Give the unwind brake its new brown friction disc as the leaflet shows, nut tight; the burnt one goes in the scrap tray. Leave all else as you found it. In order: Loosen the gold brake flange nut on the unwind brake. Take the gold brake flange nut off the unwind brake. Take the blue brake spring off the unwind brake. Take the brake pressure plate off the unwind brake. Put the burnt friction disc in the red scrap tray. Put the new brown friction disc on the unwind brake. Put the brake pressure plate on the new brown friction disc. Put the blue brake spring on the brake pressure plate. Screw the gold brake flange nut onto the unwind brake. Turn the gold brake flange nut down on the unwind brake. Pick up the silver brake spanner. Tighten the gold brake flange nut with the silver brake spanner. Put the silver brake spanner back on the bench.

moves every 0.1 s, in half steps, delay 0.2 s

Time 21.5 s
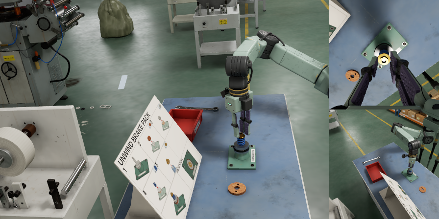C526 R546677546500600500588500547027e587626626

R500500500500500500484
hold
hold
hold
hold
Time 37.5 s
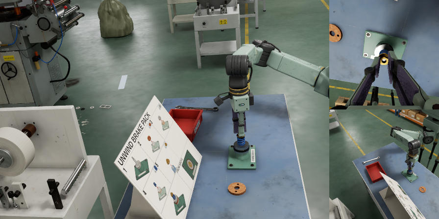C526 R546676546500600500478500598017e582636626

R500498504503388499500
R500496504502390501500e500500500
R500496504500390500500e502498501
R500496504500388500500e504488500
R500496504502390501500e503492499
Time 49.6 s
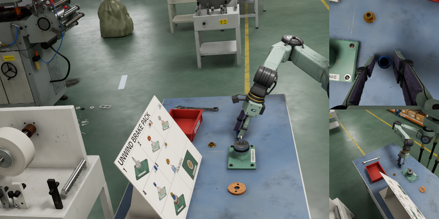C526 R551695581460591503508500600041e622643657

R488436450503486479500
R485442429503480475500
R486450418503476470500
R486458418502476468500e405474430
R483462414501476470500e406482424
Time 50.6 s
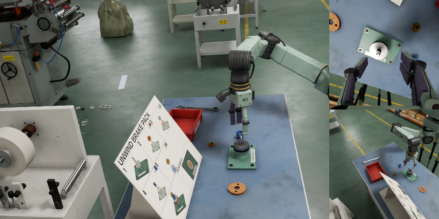C526 R546675548499600501476499597072e586629627

R500558500
R500546500
R502528501
hold
hold
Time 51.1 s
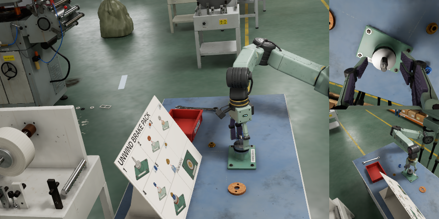C526 R546688546500600500475500597072e584635628

R500498500500500500473
hold
hold
hold
hold
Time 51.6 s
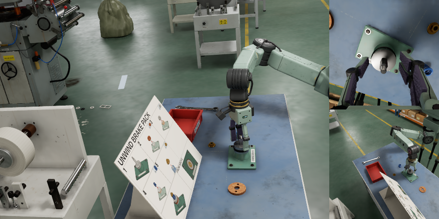C526 R546688546500600500476500597060e584635628

hold
hold
hold
hold
hold
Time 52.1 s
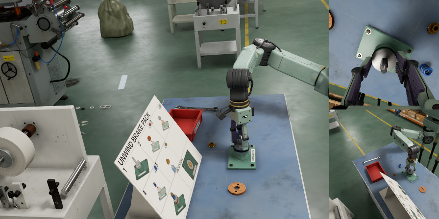C526 R546688546500600500475500597053e584635628

R500480500
R499460502
R499442502
R498440504
R497444516499502502500
R494454531499506506500
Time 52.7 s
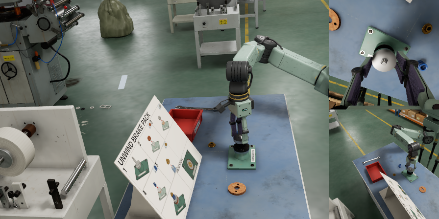C526 R546678546500600500475500597053e585630627

R488480558499512511500
R483506576498516517500e552516558
R479528594498522519500
R479536599498526519500
R481538600499528511500
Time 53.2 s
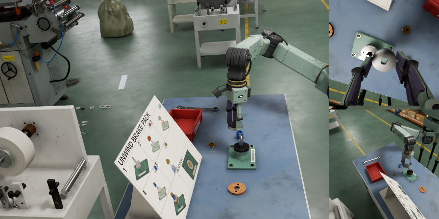C526 R541676565487599499490500599053e596631638

R482540598501528503500
R482542598500526491500
R484544592498524481500
R486546584498522481500
R488550572499520484500
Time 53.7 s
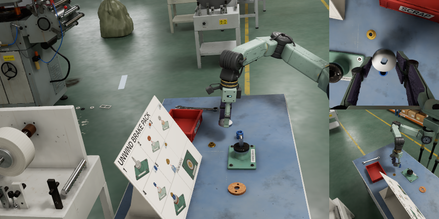C526 R537686588490600501511501599053e608638649

R492556549499514488500
R495556524499506493500
R499542506
R500526500
hold
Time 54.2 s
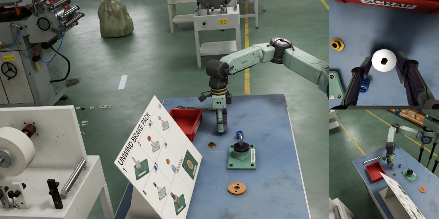C526 R534700599500600500521500598053e608645651

R500504500
hold
hold
R500500500
hold
hold
hold
R500500500500500500513
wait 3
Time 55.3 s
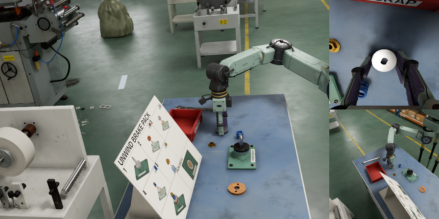C526 R535701598500600500521500598058e608645651

hold
hold
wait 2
R500480500
R499458497
R502440486499498506500
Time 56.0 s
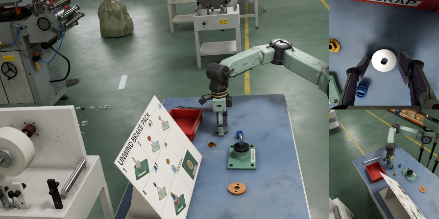C526 R535701598500600500521500598066e608645651

R507436472500492513510
R511440450500486522500
R514450429502482528500
R517460415501478529500
R520462408501476529500
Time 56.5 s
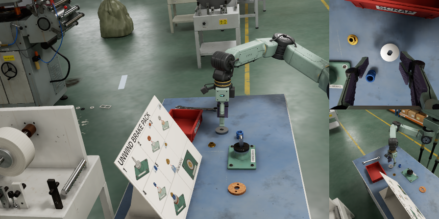C526 R536686591488599500514502599075e611637650

R523462402500472522500
R523462396499470515500
R523466396498472513500e458486471
R522470399499476511500
R521482410499480511500
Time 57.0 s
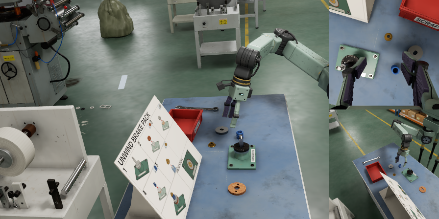C526 R542675566468595495490502599076e605632645

R519498418501482512500e453502469
R513528446500488509500e455536483
R503554479e472546498
R499568497e488540507
R500568500
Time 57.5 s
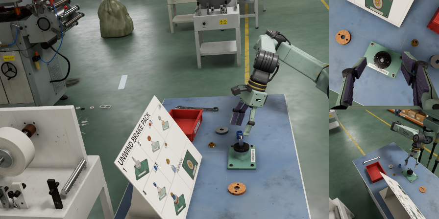C526 R547678546461591490476500597076e595635639

R501556498
R502546501
R502526501
hold
hold
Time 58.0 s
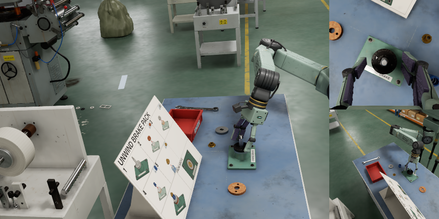C526 R547691546461591490475500597076e594640640

R500498500500500500474
hold
hold
hold
hold
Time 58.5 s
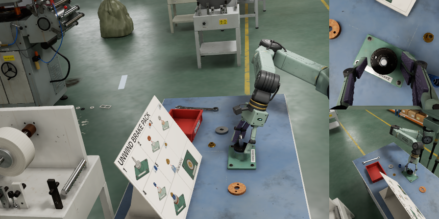C526 R547691546461591490475500597067e594640640

hold
hold
hold
R500500500500500500490
hold
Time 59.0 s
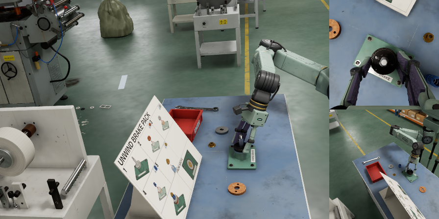C526 R547691546461591490475500597057e594640640

hold
hold
hold
R500480500
R500458500
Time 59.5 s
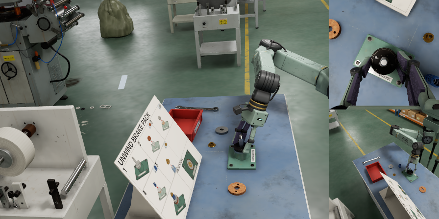C526 R547691546461591490475500597056e594640640

R499442502
R497436501
R491436509500502500500
R482442523500504500500
R466462543500508500500
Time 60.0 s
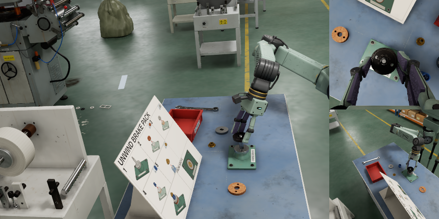C526 R546677547461591490476500597056e595634639

R448482562502512501500
R437498576504516502500
R433506583503518504500
R432510587502520505500e517520519
R429512588502520505500
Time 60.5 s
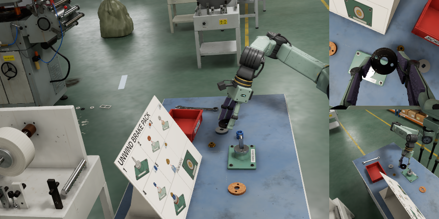C526 R533672563460591496487499599056e601635643

R429512588502522505500
R430510586500522504500
R429510588499520502500
R429512588498520499500
R430514586498520499500
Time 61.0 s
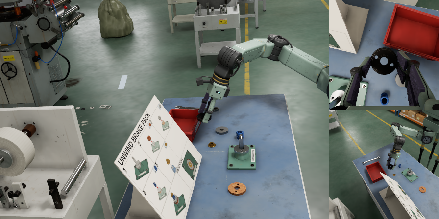C526 R514675586457590503505499600056e603639646

R434514582499518497500
R439518577499516497500
R446526567500514496500
R460532547499510497500
R476530526501506498500
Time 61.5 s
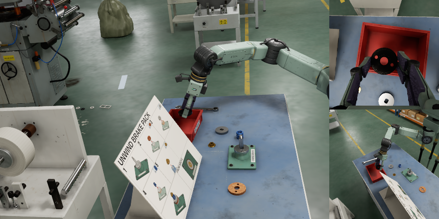C526 R497680606462592508520500598056e598642644

R490518511500502500500
hold
hold
hold
R496514505500500496500
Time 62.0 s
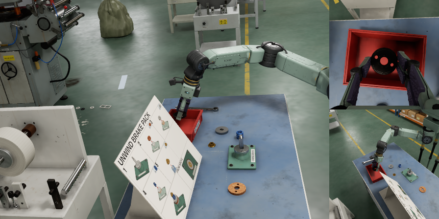C526 R494684610463592508523500597056e597644644

R491528509498500490500
R492546507496502485500
R498556504496502480500
R502554501495500482500
R500544500495500487500
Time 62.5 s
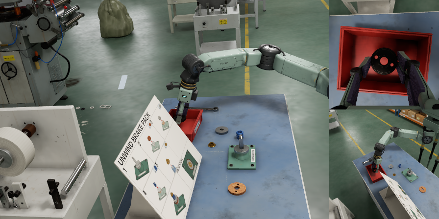C526 R493693611473596507524500597056e593647641

R500528500
R501516498499500497500
R500508500501500498500
hold
R500500500
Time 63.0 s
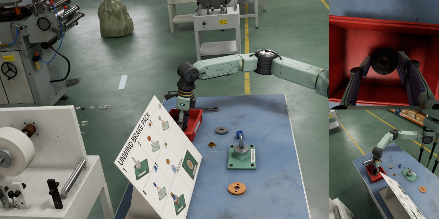C526 R493700611479598505524500597056e590651639

hold
R500500500500500500514
R500500500
hold
hold
hold
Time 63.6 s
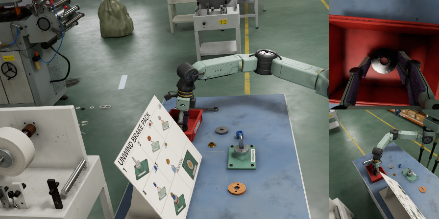C526 R493700611479598505524500597065e590651639

hold
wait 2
R500478500
R500456500
R500434500
R503428495501498503505
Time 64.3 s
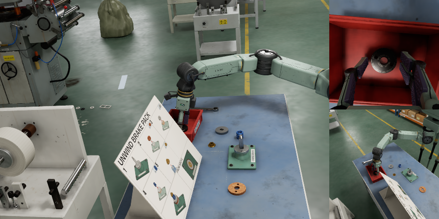C526 R493697611479598505524500597071e590648639

R511438468501494507500e508480502
R522456440503490512500e517488510
R529476416504486520500
R535490404506484525500
R539498397504480524500
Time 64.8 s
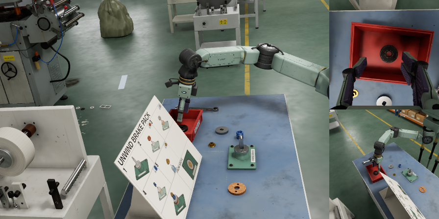C526 R497682600470595505517500599076e593643640

R539500397501478521500
R539502390500476513500
R539504395500476504500
R540504393501476498500
R539504395501476498500
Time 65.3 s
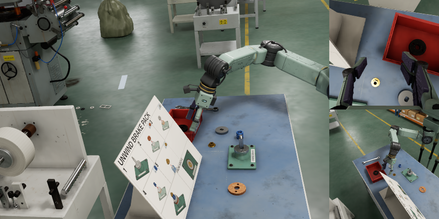C526 R507682576455589501500499600076e594642640

R541502391501474498500
R541502391501474498500
R541502391501474498500
R541502391499474497500
R541504396499476493500
